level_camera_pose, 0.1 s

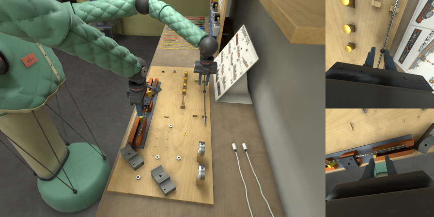R -112 600 655, 0 100 0, -14 0 -99, 30. L 202 642 911, -2 100 0, 99 2 -14, 25. Base. Camera 720, -2 67 74, 100 3 0
R472650414500600500486500401030 L550661478498600500599502486025 B500500500

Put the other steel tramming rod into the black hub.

L553662478500600500599500486025
